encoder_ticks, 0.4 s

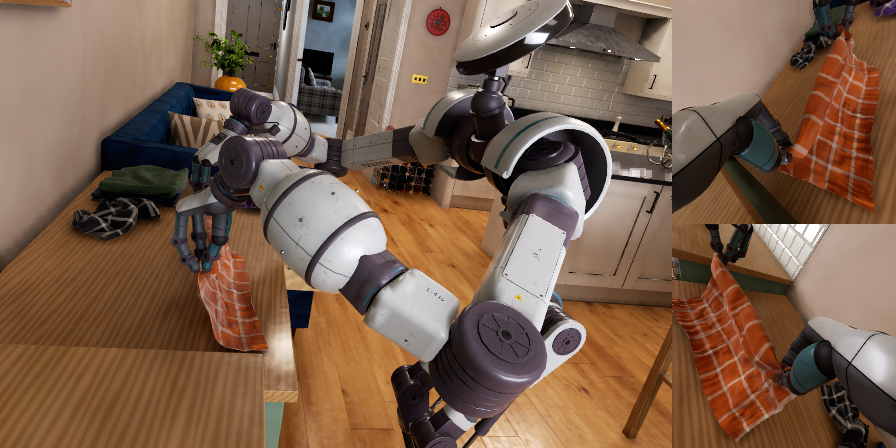R joints 78 48 -41 112 66 -78 9, 718 -173 1011, 1 1 -100, 77 64 1, 0, tips 21 50 152, 25 69 153, 5 65 155. L joints 83 52 -47 112 70 -74 9, 717 190 1010, -1 0 -100, -77 64 1, 0, tips 21 -46 153, 30 -63 155, 4 -58 153. Torso joints 442. Base. Camera 676 1051 1436, -21 -91 -35, -97 17 15
2936,2592,1585,3327,2798,1160,2152,0,21,50,152,25,69,153,5,65,155,2987,2642,1514,3319,2848,1205,2150,0,21,-46,153,30,-63,155,4,-58,153,442,0,0,2048

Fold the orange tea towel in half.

2936,2586,1582,3311,2795,1166,2141,0,26,83,136,29,48,144,7,52,148,2988,2630,1510,3298,2840,1208,2145,0,27,-84,136,28,-36,141,8,-48,147,442,0,0,2048
